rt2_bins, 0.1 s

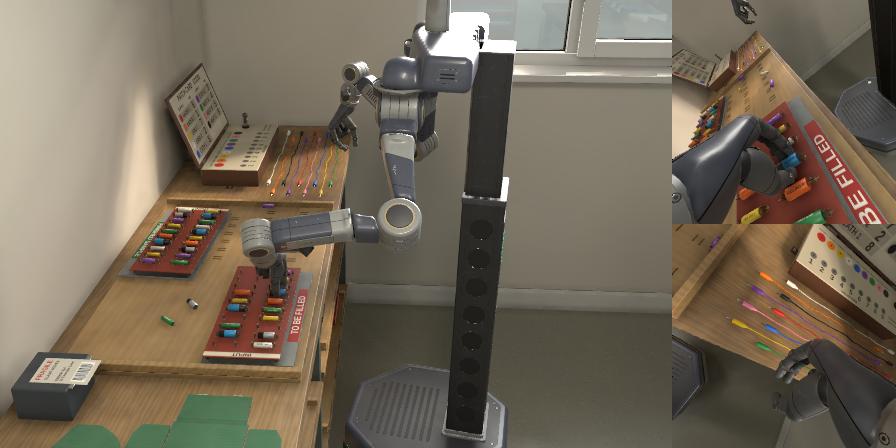R 343 -378 135, -43 0 -90, 90 0 -43, 20, tips 15 30 124, 24 64 125, 6 64 125, -10 40 66, -21 39 59. L 330 410 52, 0 -4 -100, -16 99 -4, 13, tips 15 -32 124, 24 -59 126, 7 -59 125, -10 -41 59, -21 -41 53. Base. Camera -183 1812 965, 23 -87 -44, -97 -25 -1

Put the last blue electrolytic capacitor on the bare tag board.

0 128 128 128 128 128 128 202 128 128 128 128 128 128 128 128 128 128 128 128 128 128 128 128 128 128 128 128 128 225 128 130 128 128 126 128 128 126 128 128 128 128 128 128 128 128 128 128
